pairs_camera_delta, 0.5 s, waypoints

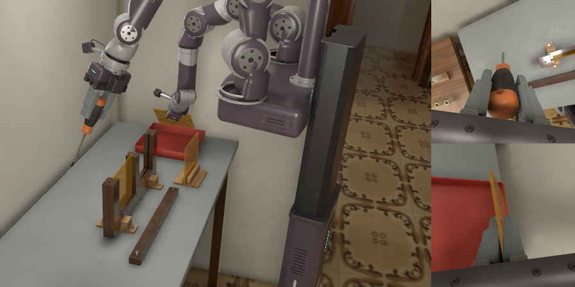R -181 -116 2021, -33 24 91, 21 -93 32, 8. L -298 -76 1251, -44 83 33, 60 0 80, 33. Base. Camera 928, 8 -89 -44

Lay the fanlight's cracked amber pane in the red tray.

R: position x=-3 y=+39 z=+18 rotation rx=+0.0 ry=-0.4 rz=-0.2 grip=+15 | L: position x=+0 y=+0 z=+0 grip=-33 | base forward=+0 left=+0 turn_left=+0.0
